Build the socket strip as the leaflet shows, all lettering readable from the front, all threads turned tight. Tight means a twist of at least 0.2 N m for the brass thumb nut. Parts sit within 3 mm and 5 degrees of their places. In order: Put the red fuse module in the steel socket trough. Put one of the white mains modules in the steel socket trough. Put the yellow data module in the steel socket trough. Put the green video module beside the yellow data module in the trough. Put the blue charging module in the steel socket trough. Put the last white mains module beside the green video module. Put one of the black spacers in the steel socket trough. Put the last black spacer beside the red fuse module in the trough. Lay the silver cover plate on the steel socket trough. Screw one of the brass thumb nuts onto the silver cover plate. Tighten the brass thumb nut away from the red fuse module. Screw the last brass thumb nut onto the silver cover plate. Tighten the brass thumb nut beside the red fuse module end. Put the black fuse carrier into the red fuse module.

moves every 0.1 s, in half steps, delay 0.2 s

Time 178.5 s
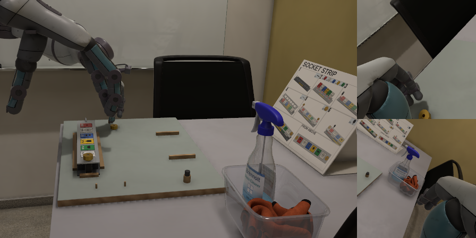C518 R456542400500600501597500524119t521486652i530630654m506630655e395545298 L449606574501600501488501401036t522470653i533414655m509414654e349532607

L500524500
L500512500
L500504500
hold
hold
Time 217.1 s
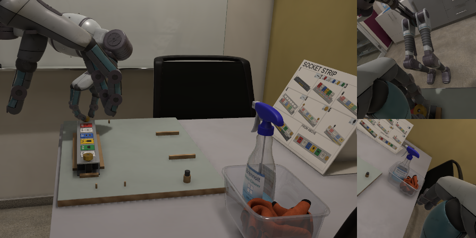C518 R456543400500600501597500524119t521486652i530630654m506630655e395545298 L428600563499600500561501579020t521462652i534422654m509421654e342533610

L497498500499390498500i500499500m500499500
L497500500497396497500t500501500e389506518
L497500500497406497500
L499498498497418497500
L499500498497426497500
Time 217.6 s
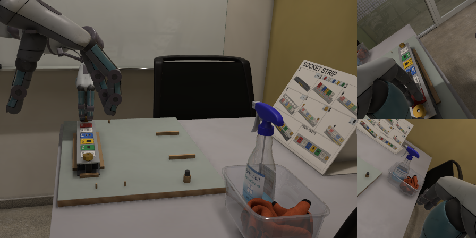C518 R456542400500600501597500524119t521486652i530630654m506630655e395545298 L427600564499600500465499594032t521468653i534415654m509416654e314534617

L499500498500430497500
L499500498500434497500
L499500498500436497500e473498501
L499500498500436500500
L500500497500434500500
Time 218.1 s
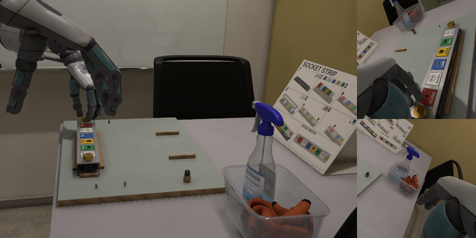C518 R456542400500600501597500524119t521486652i530630654m506630655e395545298 L427600564500600499410501544032t521468653i534415654m509416654e298535618

L499500498502432499500
L500500500502432499500
L502500499503428500500
L500502497503422500500
L502500499503416500500
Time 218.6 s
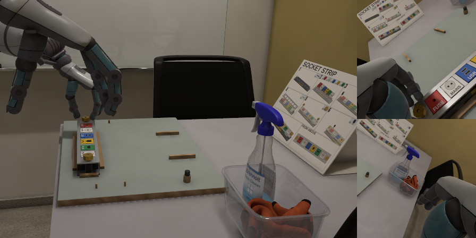C518 R456542400500600501597500524119t521486652i530630654m506630655e395545298 L427600563501600499401501484032t521468653i534415654m509416654e301535618

L502500499503408500500
L502500499504400502500e624484482
L503502497503408503500e622476476
L503498497503426503500
L500498500504452502500
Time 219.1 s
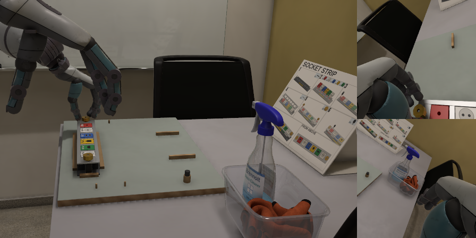C518 R456542400500600500597500524119t521486652i530630654m506630655e395545298 L427600563501600499438500422032t521468653i534415654m509416654e320533616

hold
L498500501503496503500
hold
Lt500499500
L502502499t500496500i500503500m500503500
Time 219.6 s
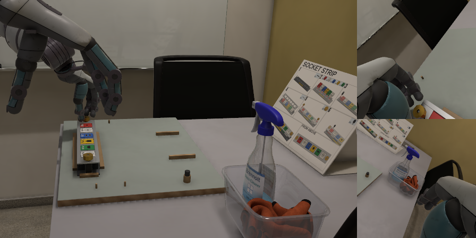C518 R456542400500600501597500524119t521486652i530630654m506630655e396546299 L427600563501600501471501404032t521468653i534415654m509416654e333531613

L502504499t500495500i500504500m500504500
Lt500495500i500504500m500504500
L500504500t500495500i500504500m500504500
L500504500t500496500i500504500m500504500
Lt500501500i500505500m500504500
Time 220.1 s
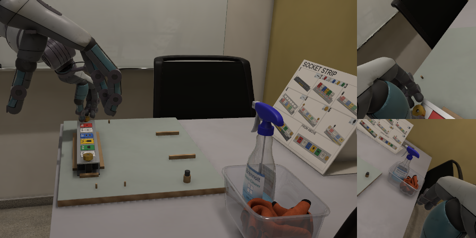C518 R456542400500600501597500524119t521486652i530630654m506630655e396546298 L427601563500600501471501404023t521463653i534419654m509420654e334531613

L500502500500508500500i500505500m500504500
L500502500500520500500i500505500m500499500e478494505
Re496494498 L498502501500536500500i500505500
L497500500499550498500t500492498i499502499m500503499e440500515
Re504508502 L497504500499568498500t501483495i498505497m500508497
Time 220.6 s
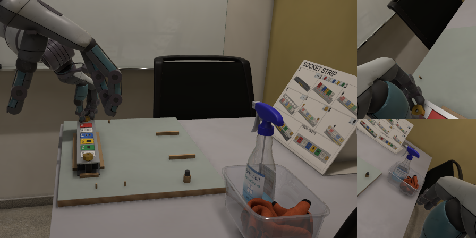C518 R456542400500600501597500524119t521486652i530630654m506630655e395544298 L428601563500600501461501408020t521464654i534426655m509423655e330531614

L500498500499582498500t502475492i497511495m499512495
L497498503499588498500i498512496
L497498503497588497500
L500496503497586497500
L500498503497580497500t500478493m500510496
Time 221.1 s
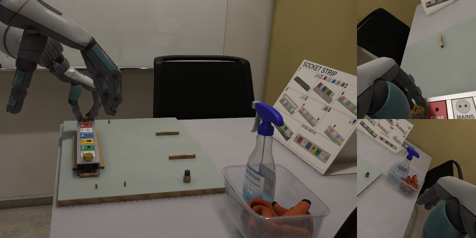C518 R456542400500600501597500524119t521486652i530630654m506630655e395545298 L427602563500600501416501446014t523460653i533426654m508425654e312533617

L501498502497572500500
L503498503497568500500
L503498503497568500500e491494502
L503498503499566498500
L503498503499564498500
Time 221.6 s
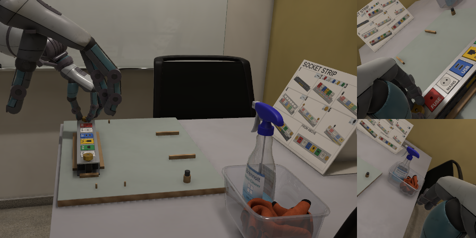C518 R456542400500600501597500524119t521486652i530630654m506630655e395545298 L427602563500600501401500514014t523460653i534427654m508426654e298536618

L503496503497566500500
L504496502497570500500t498478492
L504498502499572498500
L504496502499576498500e562492497
L504496502500586500500
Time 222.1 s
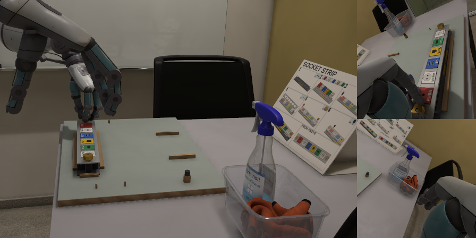C518 R456542400500600501597500524119t521486652i530630654m506630655e395545298 L427602563501600500432501574014t523460653i534426654m508426654e305535618

L506496501501596502500
L506498501500604503500e613496481
L504498499500608503500
L506496498501604502500e611488469
L506498498501596502500
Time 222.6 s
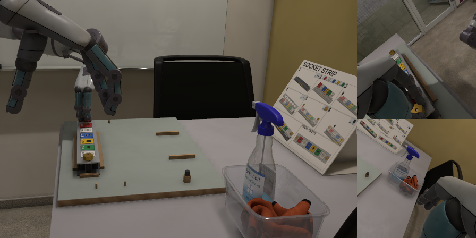C518 R456542400500600500597500524119t521486652i530630654m506630655e395545298 L427602564501600499511501599014t523459653i534426654m508425654e329535614

L503498497501582502500t498479493
L503498497501568502500e562492475
L503498497503552500500
L503498497503536500500
L502498499501520502500
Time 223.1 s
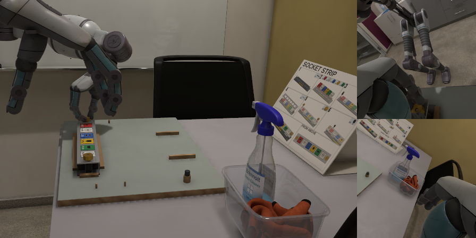C518 R456542400500600500597500524119t521486652i530630654m506630655e395545298 L427602564500600498576501565014t522459653i534426654m508425654e347533608

hold
hold
L502496499t498484495i498509497m500508497
L502494499t499495499i499503499m500503499
L502492499t500501500i500499500m500499500
L502490499500496500500
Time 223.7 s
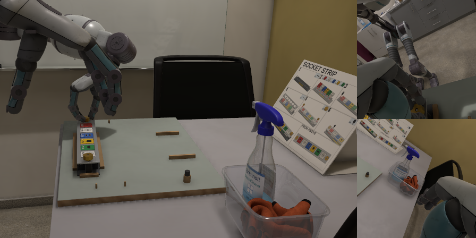C518 R456542400500600501597500524119t521486652i530630654m506630655e395545298 L427602564499600499584501555014t522460653i534426655m508425654e349533607

L502490499500476500500t500501500
L500494500500452500500i500500499m500499500e466498515
L498498501500422500500t500503500i500497500m500497500
L498500501500398500500t500507500i500491500m500493500e411508533
L497500503500386500500
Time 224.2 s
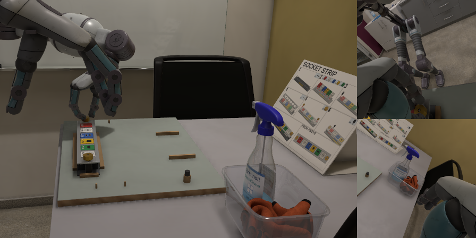C518 R456542399500600501597500524119t521486652i530630654m506630655e395545298 L428600563499600499573501568017t522461653i534424654m508424654e346532608

L497498503499384498500m500495500e377504532
L496498501497390497500
L497498500497396497500t500501500i499500500m501499500
L497500500497406497500e405500513
L499498498497418497500
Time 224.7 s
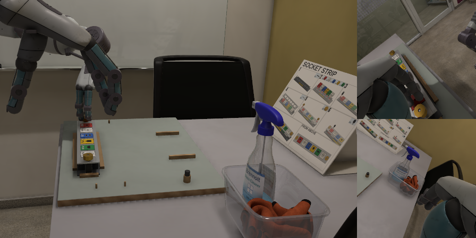C518 R456542400500600501597500524119t521486652i530630654m506630655e395544298 L428600564499600500483500599032t522468653i534415654m508416654e320534616

L499500498499426498500
L499500498499430498500
L499500498500432497500
L497500500500434497500
L499500498502434499500
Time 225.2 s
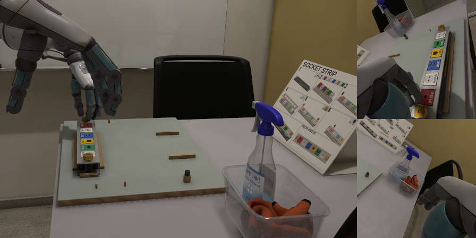C518 R456542400500600501597500524119t521486652i530630654m506630655e395545298 L427600564500600499416500555032t522468653i533416654m509416654e299535618

L499502498502434499500
L500502497502432499500
L499502498502432499500
L499500498503428500500
L502500499501420502500
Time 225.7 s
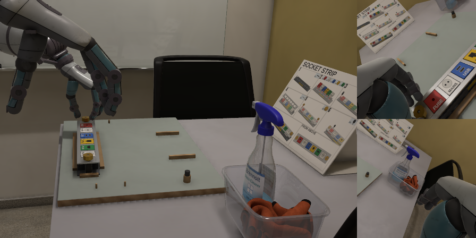C518 R456542400500600501597500524119t521486652i530630654m506630655e395545298 L427600563501600499400501502032t522468653i533416654m509416654e298536618

L502500499501414502500
L502502499504408502500e606484489
L502502499504400502500
L503500497504410502500e618476477
L502498499503428503500
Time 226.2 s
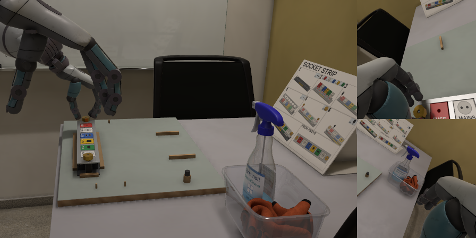C518 R456542400500600500597500524119t521486652i530630654m506630655e396545298 L427600563501600499425500434032t522468653i533416654m509416654e314534617

L500498500503456503500
L497500500503482503500
hold
hold
L500504500m500501500
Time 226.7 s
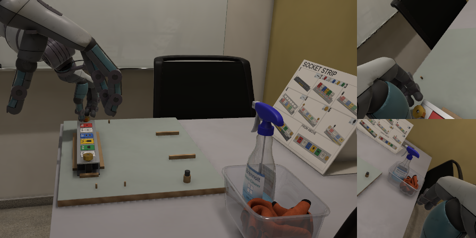C518 R456542400500600501597500524119t521486652i530630654m506630655e396546299 L427600563501600500470500404032t522468653i533416654m509416654e333531613

L501506502t500496500i500504500m500504500
L501508502m500505500
L500506500t500496500i500505500m500505500
L500504500t500497500i500505500m500505500
Lt500497500i500505500m500505500
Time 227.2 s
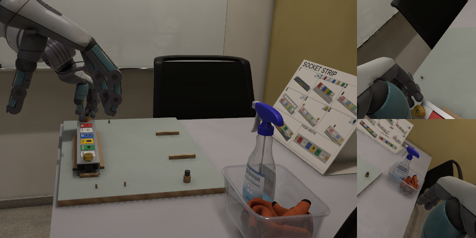C518 R456542400500600501597500524119t521486652i530630654m506630655e396546298 L427601563500600501470501405027t522466653i533419655m509419654e333531613

L500500500500512500500t499497500i500505500m500505500
L500500500500526500500t499502500i500505500m499500500e472494507
L498500501500542500500i500505500
L498500501499558498500t500496499i500501499m500503499
L497502500499574498500t501486497i499505498m500508498
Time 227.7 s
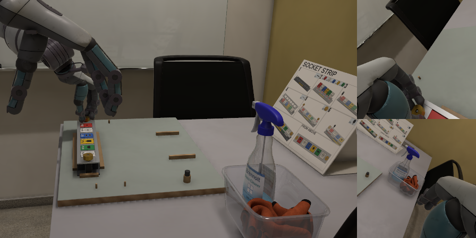C518 R456542400500600501597500524119t521486652i530630654m506630655e395545298 L427601563500600501458501409019t522464653i533426655m509424655e328531614

L497500500499586498500t502477493i498510496m500512495e397514516
L498500501499590498500t502476493i498512496m499512495
L498500501497588497500i498512496m499512495
L500500503497582497500
L500500503496576498500e446504503
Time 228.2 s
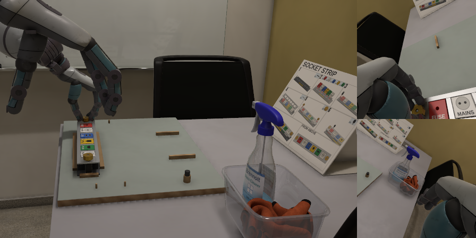C518 R456542400500600501597500524119t521486652i530630654m506630655e395545298 L427602563500600502408500460015t522461653i533426654m509425655e305535618

L500500503496570498500
L500500503497566497500
L500500503499566498500
L501500504497566500500
L503498503497566500500
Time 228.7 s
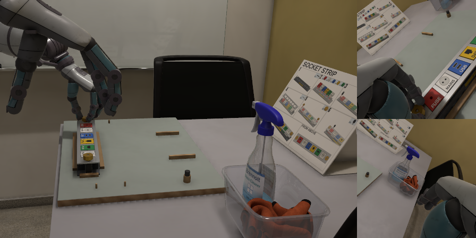C518 R456542400500600501597500524119t521486652i530630654m506630655e395545298 L427602563501600501403501525015t522461653i534426655m509425655e298536618

L503498503497568500500e531494501
L503498503498570501500
L503498503500570500500
L503500503500578500500e566494496
L503498503498592501500
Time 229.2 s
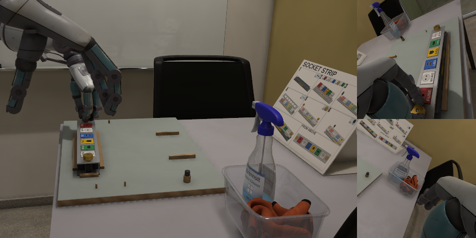C518 R456542400500600501597500524119t521486652i530630654m506630655e395545298 L427602563501600500436501577015t523461653i534426655m509425655e306535618

L505498503498602501500t500478493m499513494
L504500502500608503500e618492477
L504500502501606502500
L506498501501600502500
L504500499501590502500e593492469
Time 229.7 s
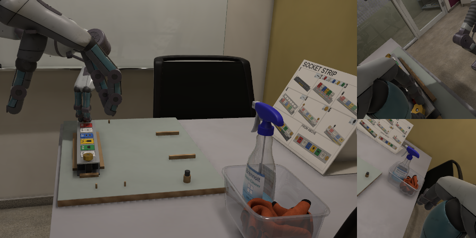C518 R456542400500600500597500524119t521486652i530630654m506630655e395545298 L427602564501600499519501598014t522460653i534426655m508425655e332534613

L503500500501578502500
L503498500501562502500
L503500500503544503500
L503500500503530500500
hold
